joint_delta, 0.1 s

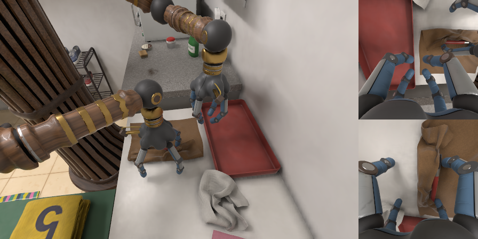R joints 43 62 -104 100 53 -87 -5, 633 -169 851, 6 -13 -99, 37 92 -10, 160, tips 0 -90 179, 90 0 179, 0 90 179, -90 0 178. L joints 19 59 -73 76 61 -90 120, 761 -1 953, 0 -14 -99, -35 -93 14, 40, tips 0 30 179, 30 0 179, 0 -30 178, -29 0 179. Torso joints 451. Base. Camera 834 -444 1419, -26 62 -74, 94 33 -5

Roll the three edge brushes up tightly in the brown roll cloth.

R502501500499500501497499t500501500i499500500m500500500r500500500 L500500500500500500500501t500500500i500500500m500500500r500500500 B500500500
